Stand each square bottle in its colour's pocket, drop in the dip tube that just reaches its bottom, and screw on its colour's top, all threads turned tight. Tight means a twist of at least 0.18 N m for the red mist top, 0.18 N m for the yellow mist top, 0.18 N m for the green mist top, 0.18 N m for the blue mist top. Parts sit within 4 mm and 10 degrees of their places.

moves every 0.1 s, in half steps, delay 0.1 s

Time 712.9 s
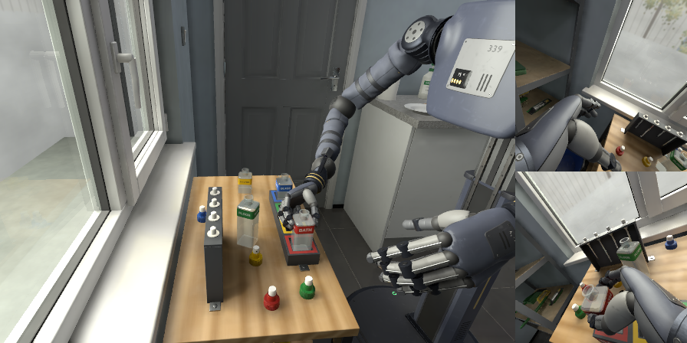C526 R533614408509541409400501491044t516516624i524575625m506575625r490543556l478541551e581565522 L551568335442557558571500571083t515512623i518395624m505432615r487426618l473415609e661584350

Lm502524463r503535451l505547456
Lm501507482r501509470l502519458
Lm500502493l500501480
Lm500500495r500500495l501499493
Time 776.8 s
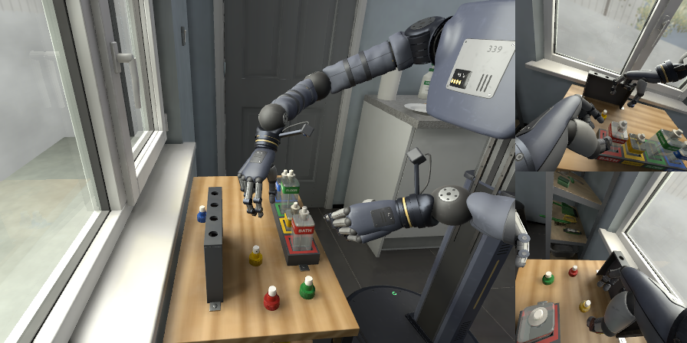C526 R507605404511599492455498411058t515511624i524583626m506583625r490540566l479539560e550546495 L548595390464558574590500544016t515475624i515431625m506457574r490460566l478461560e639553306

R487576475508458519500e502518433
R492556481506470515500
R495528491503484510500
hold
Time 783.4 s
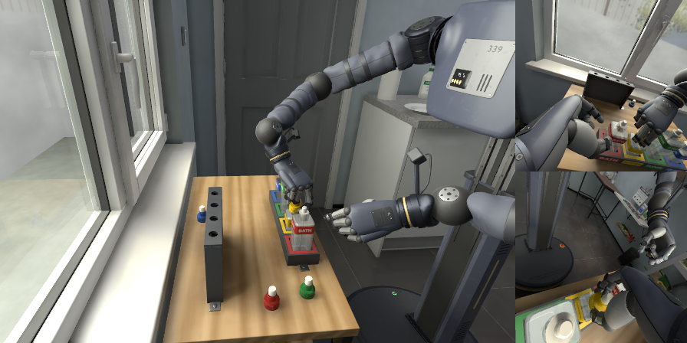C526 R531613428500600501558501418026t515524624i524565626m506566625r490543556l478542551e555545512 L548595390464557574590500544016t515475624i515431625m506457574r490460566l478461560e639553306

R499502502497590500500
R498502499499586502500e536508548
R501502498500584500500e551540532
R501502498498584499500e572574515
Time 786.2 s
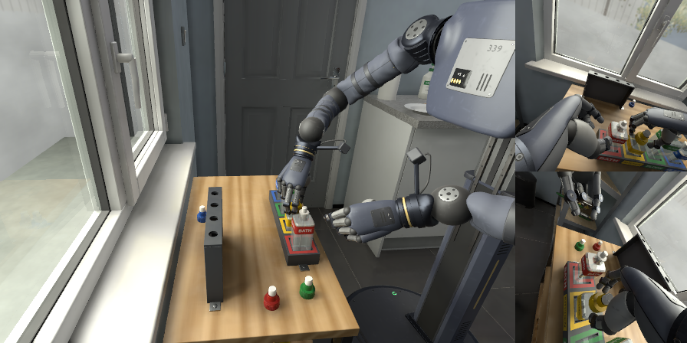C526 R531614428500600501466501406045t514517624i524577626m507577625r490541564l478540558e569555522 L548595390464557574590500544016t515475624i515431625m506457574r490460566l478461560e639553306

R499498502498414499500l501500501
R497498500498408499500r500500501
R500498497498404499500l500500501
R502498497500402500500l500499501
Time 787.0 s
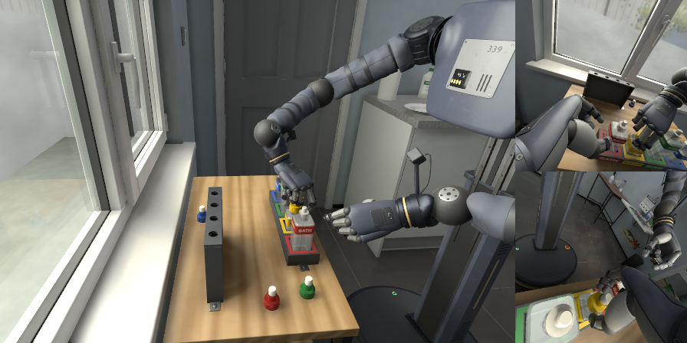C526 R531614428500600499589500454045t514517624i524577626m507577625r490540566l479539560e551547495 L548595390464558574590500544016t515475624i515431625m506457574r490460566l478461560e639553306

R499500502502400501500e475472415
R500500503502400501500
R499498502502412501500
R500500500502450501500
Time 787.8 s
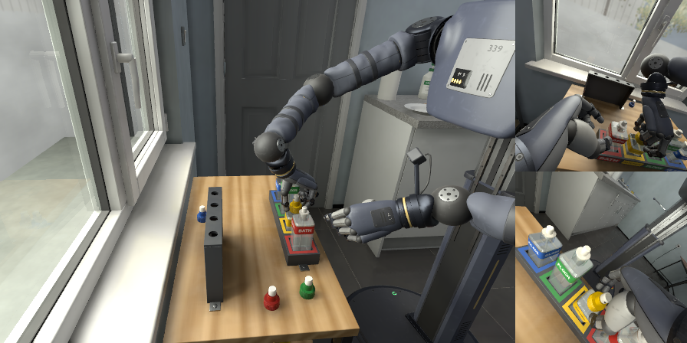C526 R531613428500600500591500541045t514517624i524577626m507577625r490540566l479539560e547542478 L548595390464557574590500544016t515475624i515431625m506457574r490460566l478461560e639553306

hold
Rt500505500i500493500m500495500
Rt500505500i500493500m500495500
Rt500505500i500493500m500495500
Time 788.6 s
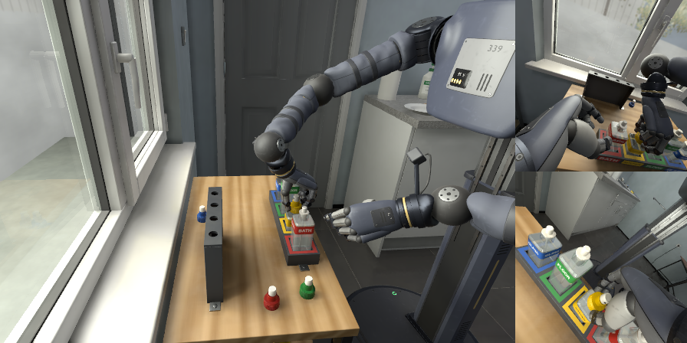C526 R531613428500600500591500541030t515521624i524567626m507566626r490540566l479539560e547542478 L548595390464557574590500544016t515475624i515431625m506457574r490460566l478461560e639553306

Rt502519496i499490497m499495497r500500497l501500497
R500500500500512500500r500500497
R501502498500552500500t502516496m500494498r500500497l501501497
R501502498500586500500r500500497e507514556
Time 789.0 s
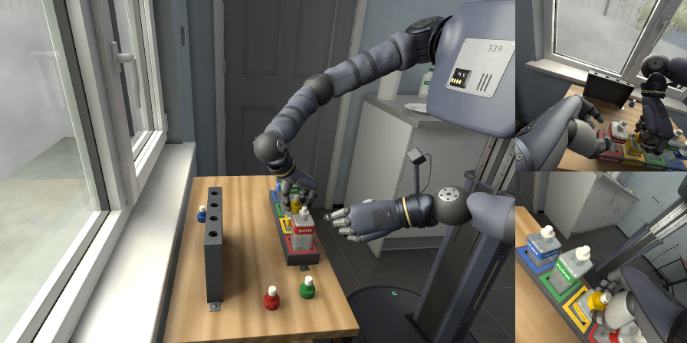C526 R531613428500600500595500532028t514524624i524566626m506566625r490540563l479539557e548544481 L548595389464557574590500544016t515475624i515431625m506457574r490460566l478461560e639553306

R500502500500598500500t502517496r500500497l500500498
R500502500500600500500t503519496i498489497m500493498r500500497l500500498
R500502500497600500500t503521495i498488497m500492497l500500498e527516592
R500502500497600500500t503522494i498487496r500501497l500501498
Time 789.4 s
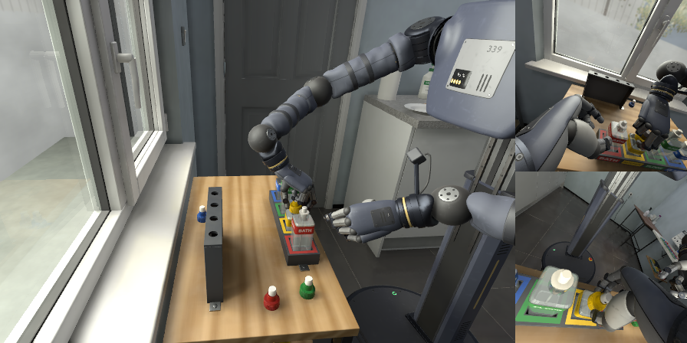C526 R531614428500600501591501459027t514524624i524566626m506566625r490540559l479540554e551547498 L548595390464557574590500544016t515475624i515431625m506457574r490460566l478461560e639553306

R500502500500600500500
R500502500500600500500l500501499
R500502500499596502500t504522494m499492497r499501499l500501499
R501502498497592500500
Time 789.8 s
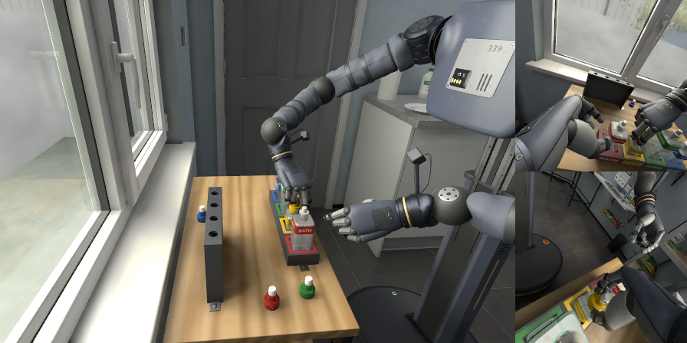C526 R531614428500600501538501407027t514524624i525566626m507566625r490541557l478541552e560549516 L548595390464557574590500544016t515475624i515431625m506457574r490460566l478461560e639553306

R501502498498590499500e548526545
R502502497498590499500r500501499e571564523
R502502497500594500500e590588499
R501502498502596501500e586586481
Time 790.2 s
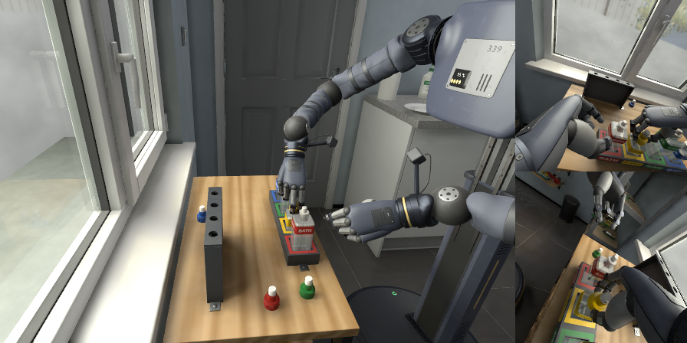C526 R531614428500600500470500404027t513524624i525565626m506566625r490542556l478542551e574561521 L548595390464557574590500544016t515475624i515431625m506457574r490460566l478461560e639553306

R500504500502598501500
R497504500500600500500
R498504499500602500500
R500504500502602501500t506522494r500501500
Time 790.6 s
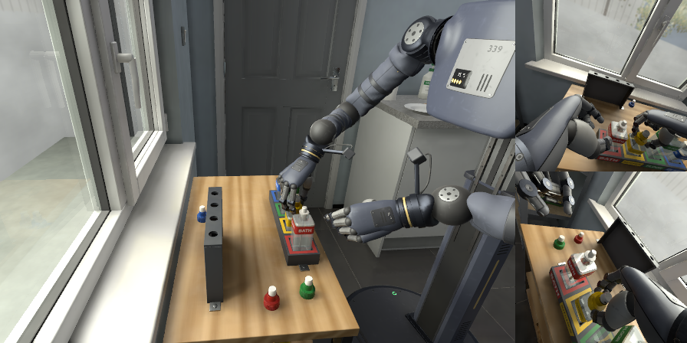C526 R530614428500600499413500450027t513524624i525566626m506566625r490543556l478542551e589576510 L548595390464557574590500544016t515475624i515431625m506457574r490460566l478461560e639553306

R502502501502572501500
R503502500503532500500
hold
hold
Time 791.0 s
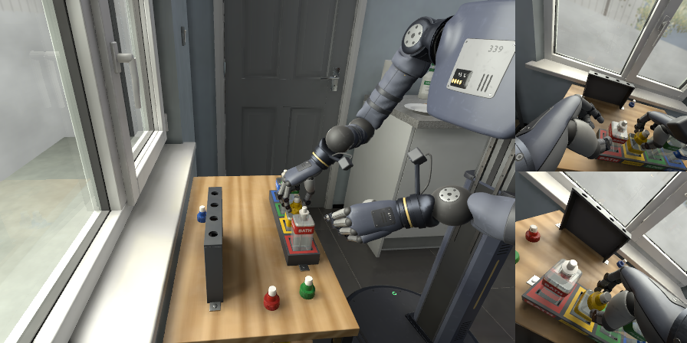C526 R531614428500600500400500491027t515524624i525566626m506566625r490543556l478542551e594581501 L548595389464557574590500544016t515475624i515431625m506457574r490460566l478461560e639553306

R500502500500502500500t504520495i497488497m500493498
R501502498500504500500t501509498i499495499m500497499
Rt500499500i501500500m500501500
Rt500498500i501501500m500502500
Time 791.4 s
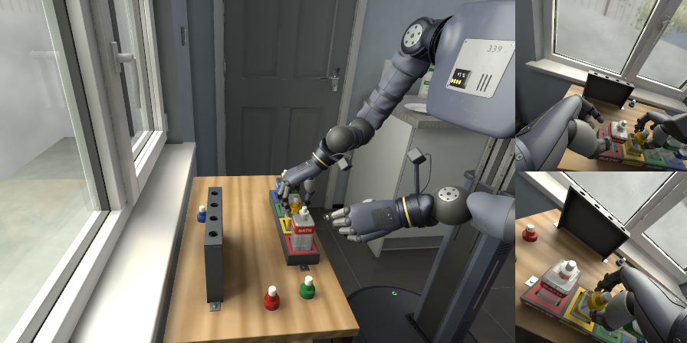C526 R531614428500600500400500492028t515523624i524567626m506566625r490543556l478542551e594581500 L548595390464557574590500544016t515475624i515431625m506457574r490460566l478461560e639553306

R500502500500498500500t500497500i500503500m500503500
R500502500500488500500t500497500i500504500m500504500
R500500500500454500500t500493500i499509499m500507500r500499502l500499502
R500498500500418500500t500496500m500506500r500498506l501497503
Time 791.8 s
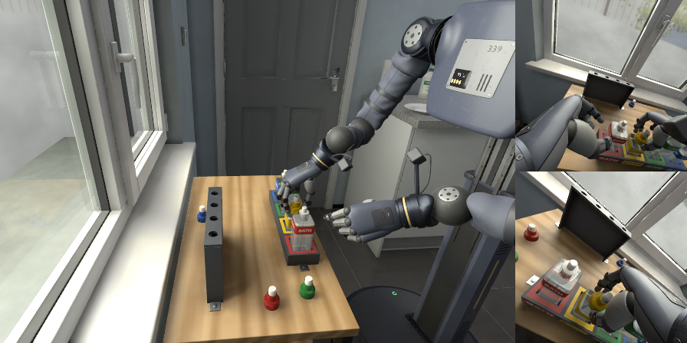C526 R531614428500600500401500483036t515520624i525571626m506570625r490543556l478541551e592579505 L548595390464557574590500544016t515475624i515431625m506457574r490460566l478461560e639553306

R500498500500402500500t500499500i499504500m500504500r500499504l501498505e442438584
R500498500500400500500m500502500r500497504l500499503
R499498502500400500500r500498504l500500502
R500498500498402499500l500500502
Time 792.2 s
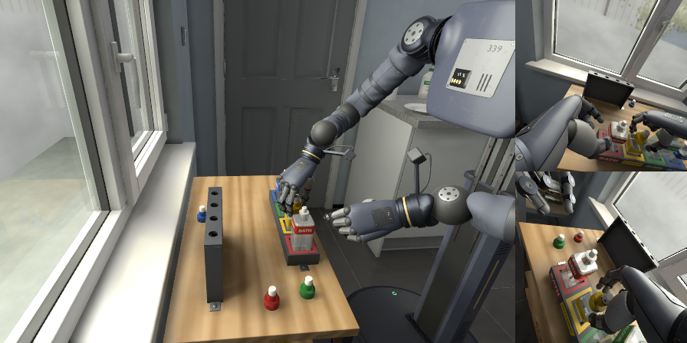C526 R531614428500600501437501422044t515517624i524577626m506576625r490540562l478539556e579565519 L548595390464558574590500544016t515475624i515431625m506457574r490460566l478461560e639553306

R500498500498406499500
R500498500498408499500r500500502l501500502e427434493
R497498500498406499500r500501501
R496498502498406499500r500501501l500500502e446470453
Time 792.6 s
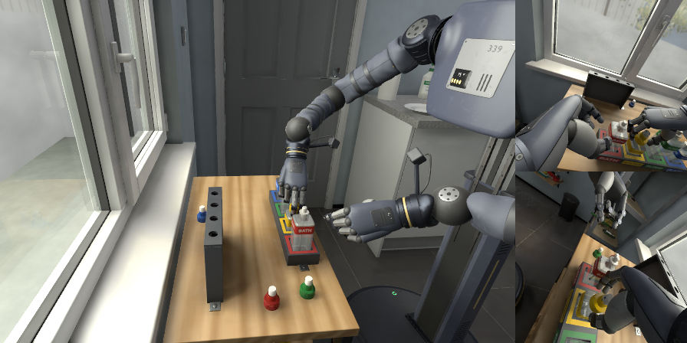C526 R531614428499600501504501400044t515517625i524576626m506576625r490539565l479539558e564553518 L548595390464557574590500544016t515475624i515431625m506457574r490460566l478461560e639553306

R501498498498402499500l500500501
R500496500500400500500
R500498500500400500500
R500498500500400500500
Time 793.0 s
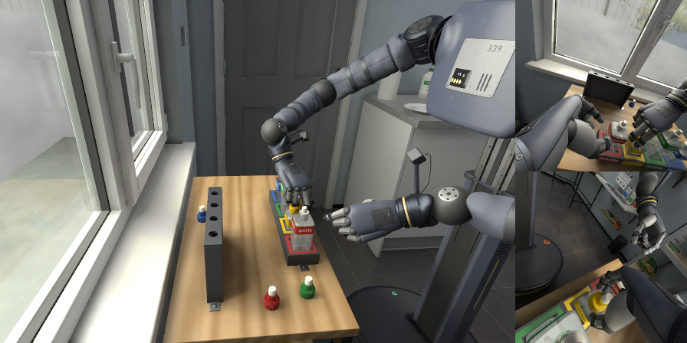C526 R531614428499600500571500429044t515517625i524576626m506576625r490540566l479539559e555550503 L548595390464557574590500544016t515475624i515431625m506457574r490460566l478461560e639553306

R500500500501398498500
R500500500503398500500
R500498500502400501500e479474420
R500498503502400501500
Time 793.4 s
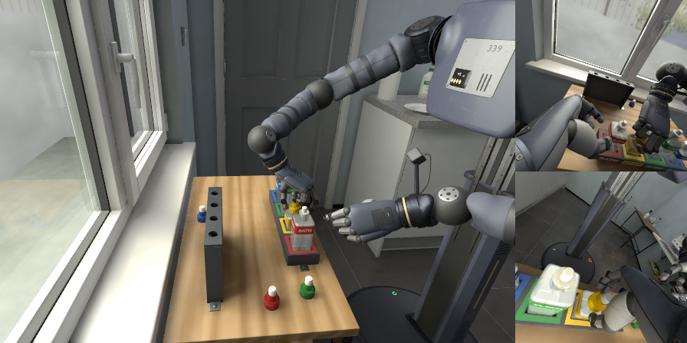C526 R531614428500600499600500498044t515517625i524576626m506576625r490540566l479539559e549546484 L548595390464557574590500544016t515475624i515431625m506457574r490460566l478461560e639553306

R498500503502426501500
R499500502502466501500
hold
hold
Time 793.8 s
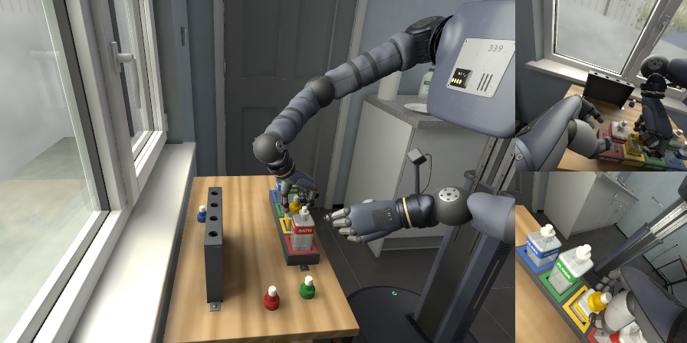C526 R531614428500600500591500541044t515517625i524576626m506576625r490540566l479539559e548544478 L548595389464557574590500544016t515475624i515431625m506457574r490460566l478461560e639553306

Rt500501500i500498499
Rt500506500i500494500m500495500
hold
Rt500505500i500495500m500495500
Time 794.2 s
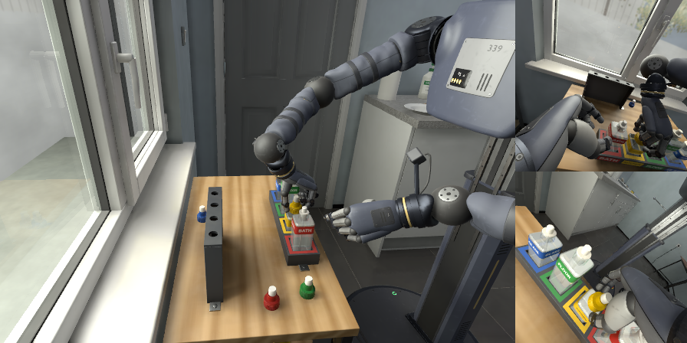C526 R531614428500600500591500541038t515521625i524573626m506573625r490540566l479539559e548544478 L548595390464557574590500544016t515475624i515431625m506457574r490460566l478461560e639553306

Rt500504500i500494500m500495500
Rt500505500i500494500m500495500
Rt501500500i500499500m500495500
Rt501507499i499496499m500498500
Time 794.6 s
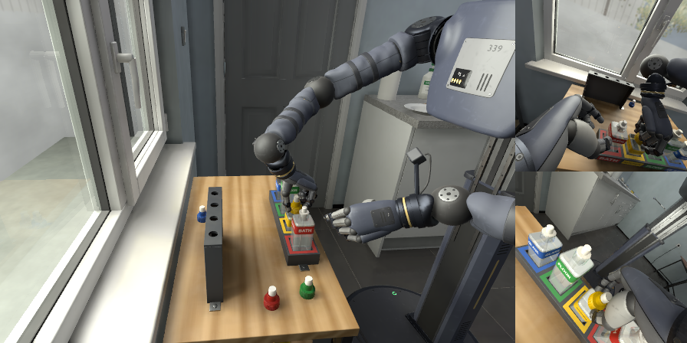C526 R531614428500600500591500540030t515523625i524568626m506568625r490540566l479539559e548544478 L548595390464557574590500544016t515475624i515431625m506457574r490460566l478461560e639553306

Rt502518495i499491497m500494497r500500498l500501498
Rt502527492i498486496m500490496r500500497l501500497
Rt502521494i498489497m500492497r500500497l501500497
R500502500500526500500r500500497l501501498
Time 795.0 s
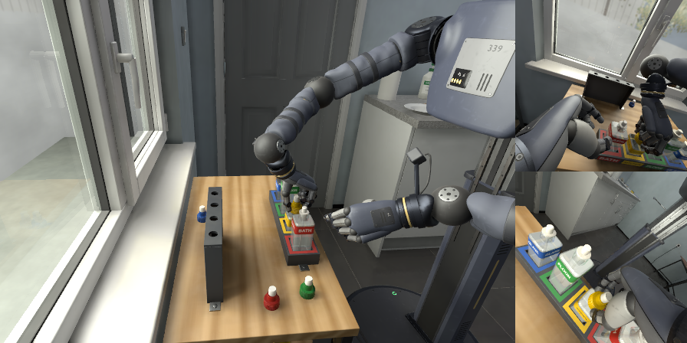C526 R531614428500600500591500540027t515525624i524567626m506567625r490540564l479539557e548544478 L548595390464557574590500544016t515475624i515431625m506457574r490460566l478461560e639553306

R501502498500568500500r500500497l500500498
R500502500500592500500r500500497l500500498e509516563
R500504500500600500500t502523493i498487496m500491496r500500497l500500498
R500502500500602500500t503525492i498486496m500489496r500500497l500501498
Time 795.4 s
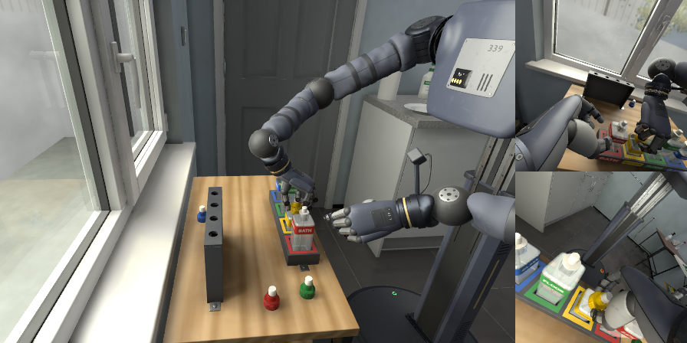C526 R531614428500600500599501490027t514525624i524567626m506567625r490540560l479540554e550547490 L548595390464557574590500544016t515475624i515431625m506457574r490460566l478461560e639553306

R501502498497600500500t503528490i498485495m499488495l500501498
R501502498497600500500t504528490r500501498l500501498e535516591
R500502500500600500500
R500502500500600500500r499501499l500501499
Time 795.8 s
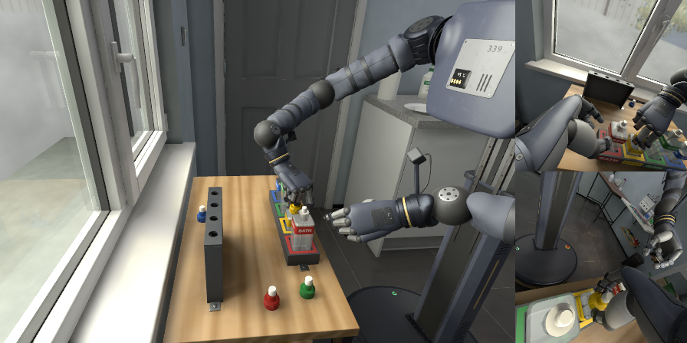C526 R531614428500600501564501424026t514526624i524566625m506567625r491541557l478541552e558551509 L548595390464557574590500544016t515475624i515431625m506457574r490460566l478461560e639553306

R500502500499598502500
R501502498497596500500e551520558
R501502496497596500500r500502499e574556532
R500502497499598502500e587576509
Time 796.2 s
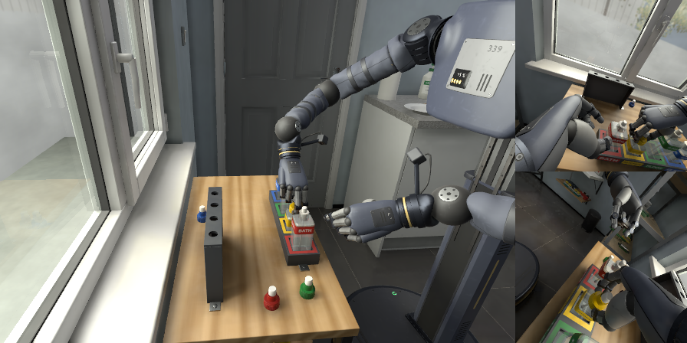C526 R531614428500600501496501400026t513526624i524566625m505567624r490541557l478542551e570557520 L548595390464557574590500544016t515475624i515431625m506457574r490460566l478461560e639553306

R500502500500598500500
R497502500500588500500
R498502499500572503500
R498502499500558503500
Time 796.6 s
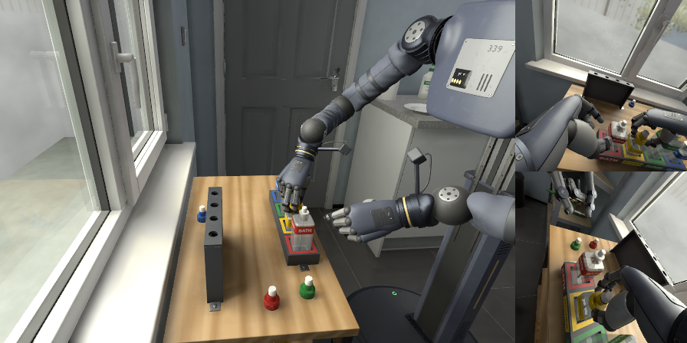C526 R531614428501600500434500425026t513526624i524566625m505567624r490543556l478542551e583570517 L548595390464557574590500544016t515475624i515431625m506457574r490460566l478461560e639553306

R498500499502552501500t506528491
R498500499502552501500
R498502499500552500500
R499500502500552500500t511528491
